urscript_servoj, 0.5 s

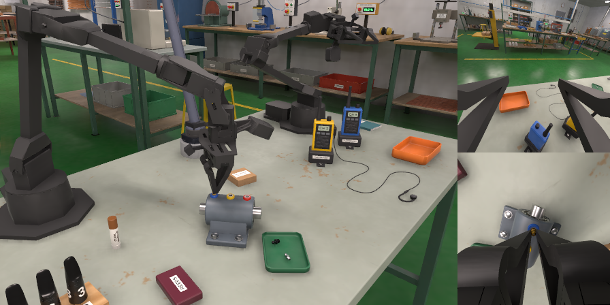R joints 42 12 100 0 68 -22, 359 -203 894, 0 0 -100, -90 44 0, 6. L joints -83 -63 142 77 99 104, 258 477 1121, 94 -23 -25, -21 -97 8, 66. Camera 878 -609 1250, -70 59 -39, 65 76 0
servoj([0.7298, 0.2112, 1.7381, -0.0026, 1.1888, -0.3878]) # right
rq_move(230) # right
servoj([-1.4458, -1.1003, 2.4860, 1.3400, 1.7255, 1.8094]) # left
rq_move(0) # left

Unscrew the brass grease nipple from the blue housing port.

servoj([0.7365, 0.1997, 1.7540, 0.0011, 1.1877, -1.4299]) # right
rq_move(255) # right
